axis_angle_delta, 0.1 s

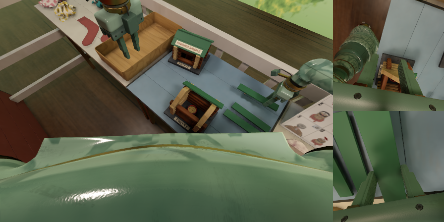R 362 -543 922, -7 5 -100, 74 -67 -8, 43. L 428 106 1189, 0 0 -100, 76 -65 0, 36. Base. Camera 91 -2 1466, 39 -1 -92, -3 -100 0

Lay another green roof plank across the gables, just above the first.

right position: -0.6 4.8 2.4; rotation: 0.72 0.69 0.11 4.3; gripper: 3.3
left position: 0.0 0.0 0.0
base: 0.0 0.0 0.0
